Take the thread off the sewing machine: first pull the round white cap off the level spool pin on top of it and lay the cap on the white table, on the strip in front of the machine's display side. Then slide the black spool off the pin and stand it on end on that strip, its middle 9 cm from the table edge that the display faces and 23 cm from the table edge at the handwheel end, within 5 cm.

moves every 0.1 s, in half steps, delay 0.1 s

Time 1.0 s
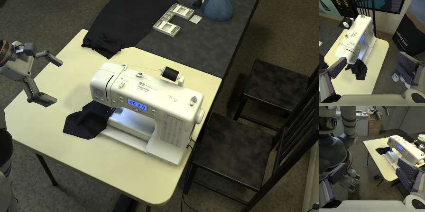C553 R497662287447549569575490565120e488663202 L439663391566575508499511401120e424636325

hold
L511502509496496500500
L529506524490488499500
L544510537482478497500
L546512539474468494497
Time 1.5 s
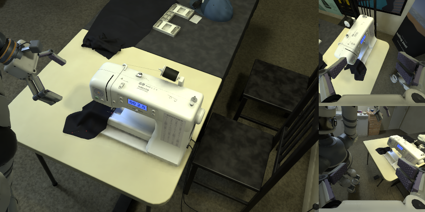C553 R497662287447549569575490565120e487663202 L442663394566575508504506400120e425637327

L548510539466458494500
L550510541460450494490
L551512543458448491500
L553514543456448491487
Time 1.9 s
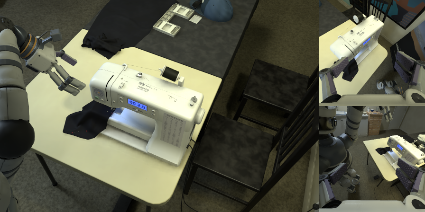C553 R497662287447549569575490565120e487663202 L452665402566575509533482407111e432639333

L555514543456448491500
L555514543458448491493
L553514543458446491500
L553514543459446489493
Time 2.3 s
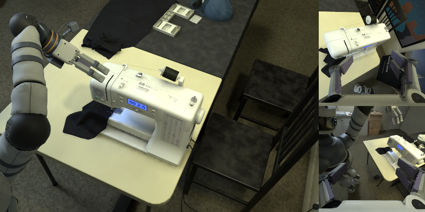C553 R497662287447549569575490565120e487663202 L463668411566575510561455435096e437643340

L553514543457446489500
L553514543457448489493
L553516543459448489500
L554518541457448489492
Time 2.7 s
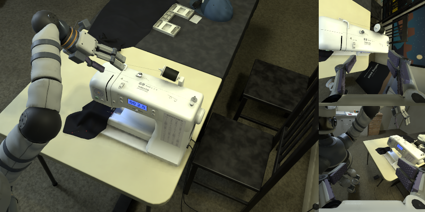C553 R497662287447549569575490565120e487663202 L474671419566574511574437477083e442647347

L556518541457448489500
L554518541457448489493
L554520541457448489500
L554520539457448489500
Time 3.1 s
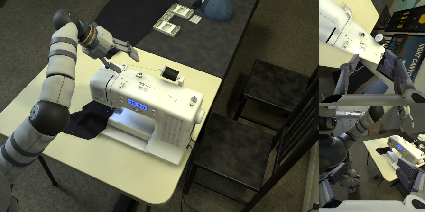C553 R497662287447549569575490565120e487663202 L485675428566574512570433524068e444651355

L554522539455450489500
L552524537457450489500
L550528535461456490500
L550530531469462490497
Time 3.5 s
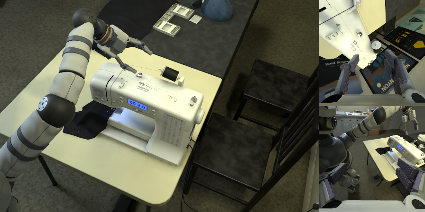C553 R497662287447549569575490565120e487663202 L496680435566574512551444565068e445657364

L546532527478474493500
L539532520490486497500
L525526512
L512512505500498498500
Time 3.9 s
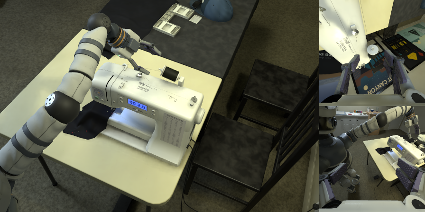C553 R497662287447549569575490565120e487663202 L504687440566574513539452579065e446663370

hold
hold
hold
L504502502500500500493
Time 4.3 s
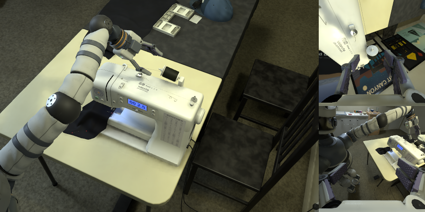C553 R497662287447549569575490565120e487663202 L505687440567573513538452579065e447664371

L518518505
L531536510500502500489
L539546510
L539542510
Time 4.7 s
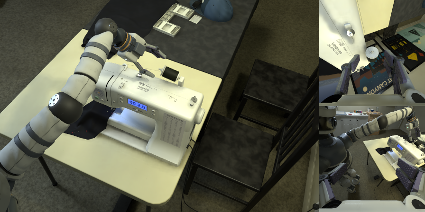C553 R497662287447549569575490565120e488663202 L509692441567573512539452579063e447666373

L532534506
L522524503
L512512503
hold
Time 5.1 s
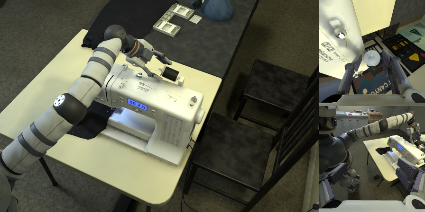C553 R497662287447549569575490565120e487663202 L515698442567573512539452579054e449671376

hold
L498500500500500500482
L500500500
hold
hold
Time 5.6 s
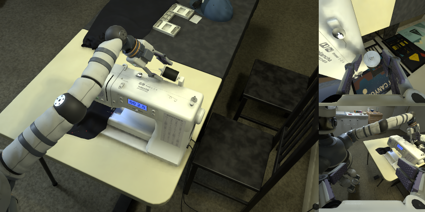C553 R497662287447549569575490565120e488663202 L515699443567573512539452579054e449672376

hold
hold
hold
L500498500500500500493
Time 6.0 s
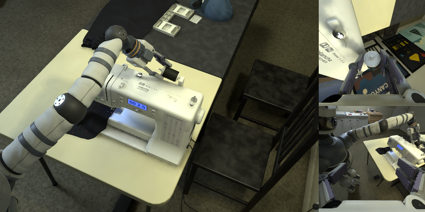C553 R497662287447549569575490565120e488663202 L515699442567573512539452579041e449672376

L500498500500500500504
hold
hold
hold
hold
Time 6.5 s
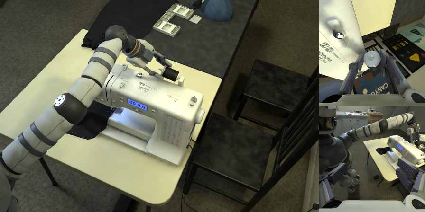C553 R497662287447549569575490565120e488663202 L515699442567574512539452579041e449672376

hold
hold
L496498502
L490498505
L484496507
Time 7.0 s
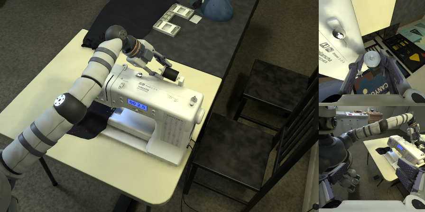C553 R497662287447549569575490565120e487663202 L515699442567573512539452579041e449672376

L473494510
L473494510
L471494512
L471494512
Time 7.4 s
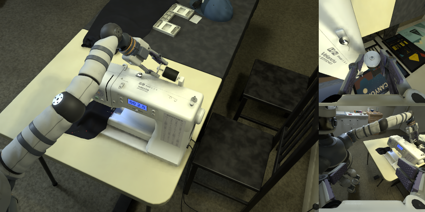C553 R497662287447549569575490565120e487663202 L511698444567573512539452579041e448671376

L475496509
L488500503
hold
hold
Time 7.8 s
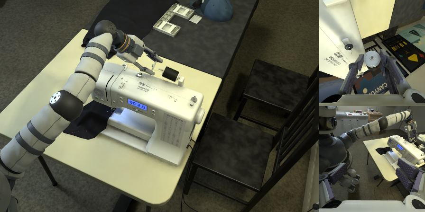C553 R497662287447549569575490565120e488663202 L507697446567573512539452579041e447669377

hold
L500500500
Le490486497
Le482478499
Le480476503
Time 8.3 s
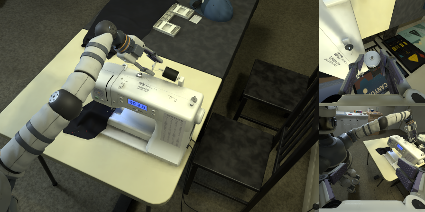C553 R497662287447549569575490565120e488663202 L507697446567573512539452579041e446669377

Le478478503
L497494490502500500500e485470489
L490480471504504500500
L485472447510512503500
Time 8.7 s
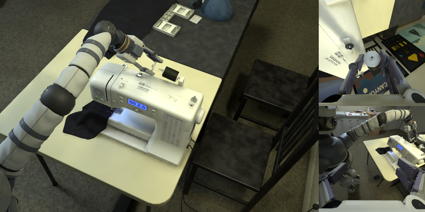C553 R497662287447549569575490565120e488663202 L507696445567573512539451578041e442663376

L484472427518524505500
L489476415526534506500
L489482409532540508500
L492490405534546508500
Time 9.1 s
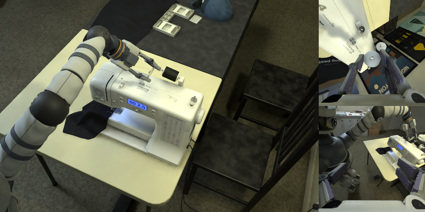C553 R497662287447549569575490565120e488662202 L504691430568572511552442562041e442653362

L492496403536548508500
L494506405536548506500
L494514405536546506500
L494526407534546506500
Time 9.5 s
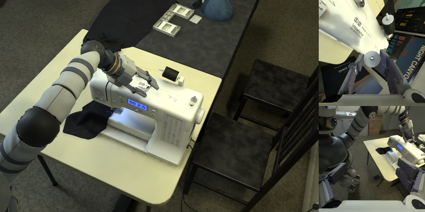C553 R497662287447549569575490565120e488662202 L502691411568573508569432527041e441646344

L493538411534548504500e488490437
L495550422534548504500e489494447
L496562430536548504500e495500456
L496570440536546502500e481490477
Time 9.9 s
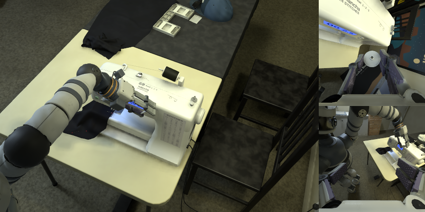C553 R497662287447549569575490565120e488663202 L501700394568573504573433486041e439644331

L495580450536546502500e474482504
L495582458534546504500e479484519
L496582466536546506500e488490531
L496588472533546510500e508502531
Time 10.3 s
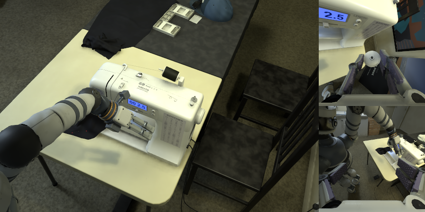C553 R497662287447549569575490565120e487663202 L500715384568573501563442448041e435642329

L495588478533546516500e523514525
L495586484531544520500e526518530
L495588486529544524500e532524530
L497584490529546522500e537528522
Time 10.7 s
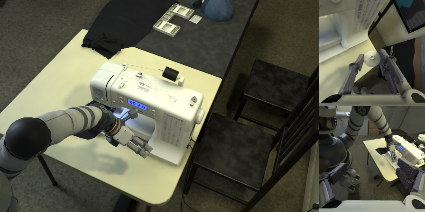C553 R497662287447549569575490565120e488663202 L499734380559581498547463420041e439644335

L496584492527546522500e537530524
L496588492527548522500e536534532
L496586496523548519500
L496586498521548519500
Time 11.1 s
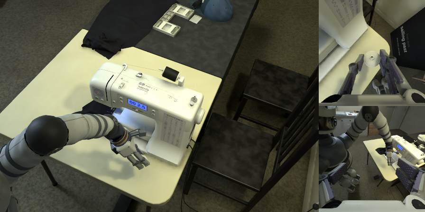C553 R497662287447549569575490565120e487663202 L499751378545589496521486403041e446650341

L498586498519546521500
L498586496517538521500e541554517
L498580498511526519500e535552516
L498568500507514514500e529548510
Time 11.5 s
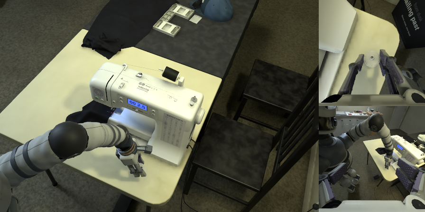C553 R497662287447549569575490565120e488663202 L498769377530595496492498400041e455660345

L498552500
L500538500502500504500
L498528500
L500516502500498500525
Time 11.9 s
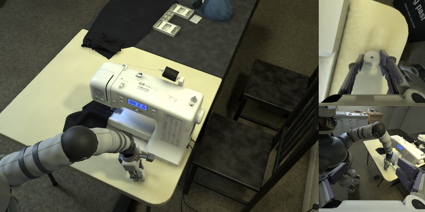C553 R497662287447549569575490565120e487662202 L498779377524597497488500401041e460669347

hold
L500500500500500500500
hold
hold
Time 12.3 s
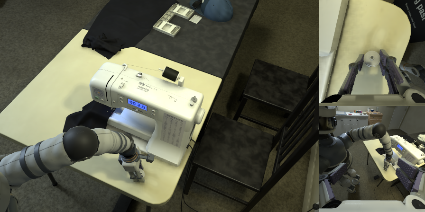C553 R497662287447549569575490565120e487662202 L498780378524597497489500401043e460670347

hold
hold
hold
hold
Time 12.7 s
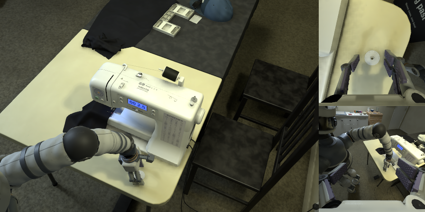C553 R497662287447549569575490565120e487663202 L498780377524597497489500401066e460670347

hold
L500476500500500498500
L500450500498496496500
L502428500495486488500
L502418500491474483500
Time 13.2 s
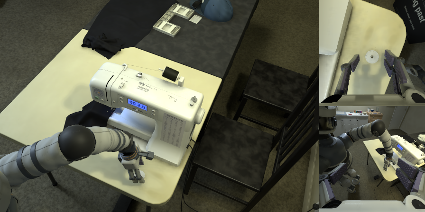C553 R497662287447549569575490565120e487663202 L498774378526596497490500400066e459666346

L502412502485462479500
L502412502481454479500
L502412502477450479500
L504412504477450481500
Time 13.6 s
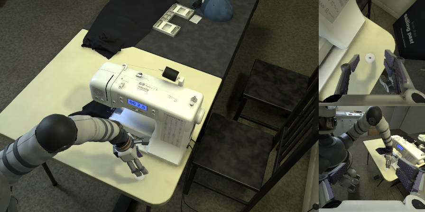C553 R497662287447549569575490565120e488663202 L498756378541591497517489402066e449654345

L504412504475452480500
L504414504475454478500
L504414508473454478500
L503412510471454478500
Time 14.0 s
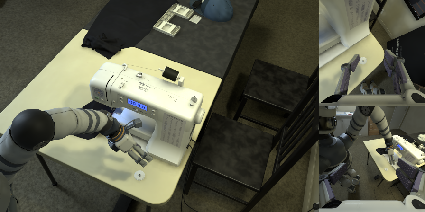C553 R497662287447549569575490565120e488663202 L499738379555583498545468417066e439644341

L505412510469458478500
L505412512469458480500
L505410518467456486500
L505408522466456492500e493496451
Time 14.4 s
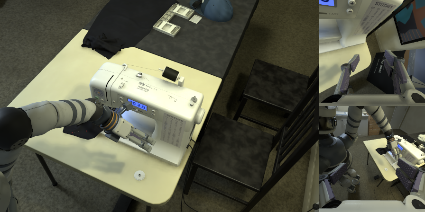C553 R497662287447549569575490565120e488663202 L500720381567574500561445443066e430638338

L504408526464456496500e507506450
L506410528464454498500e508506466
L506416538464454500500
L507414549464454498500
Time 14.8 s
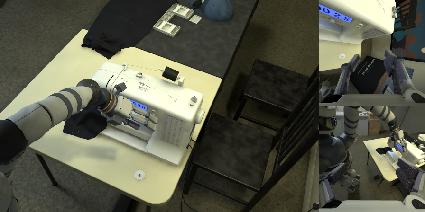C553 R497662287447549569575490565120e488663202 L501702387568573503572434480066e429638330

L506428558464454498500
L510436571464454496500
L509452581464456496500
L509464589464454494500
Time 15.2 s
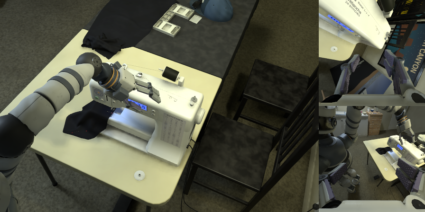C553 R497662287447549569575490565120e487663202 L502687399568573507571433520066e431639334

L510482595464454494500
L514496599464454494500
L514510599466454494500
L516518597468454494500
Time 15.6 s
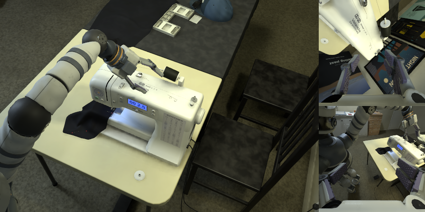C553 R497662287447549569575490565120e487662202 L504683418567574509557441557066e436643349

L519524587474464492500
L521526581480474493500
L522526567490484495500
L521522551496492498500
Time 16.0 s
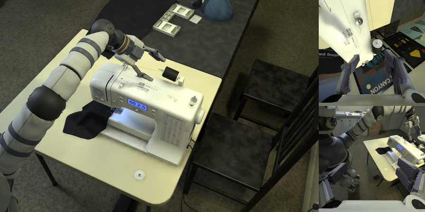C553 R497662287447549569575490565120e487662202 L508687434567574511541452577066e440653366

L514514527
L507506510
hold
hold
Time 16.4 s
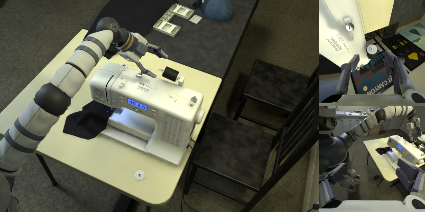C553 R497662287447549569575490565120e487662202 L510689439567574512539452579066e441659373

hold
hold
hold
L516518503500500500491
L530534506500500500486
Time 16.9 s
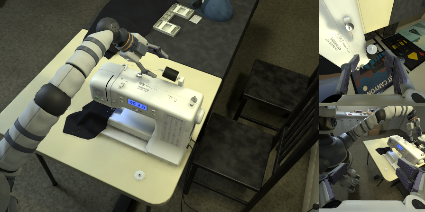C553 R497662287447549569575490565120e487662202 L510689439567573512539452579066e441659373

L538544508
L534538508500500498500
L526530506
L520520503
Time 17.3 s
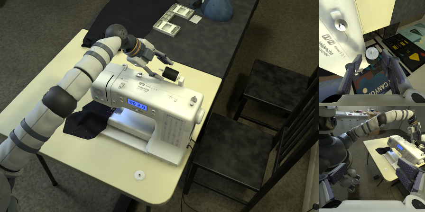C553 R497662287447549569575490565120e487662202 L516697441567573512539452579052e444665376

L512510503
hold
hold
L498500500500500500482
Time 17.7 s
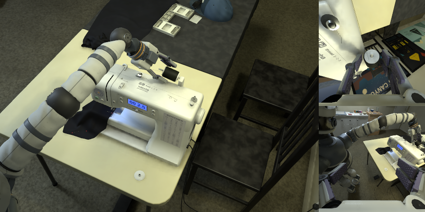C553 R497662287447549569575490565120e487662202 L519699441567573512538452579052e445668378

hold
hold
hold
hold
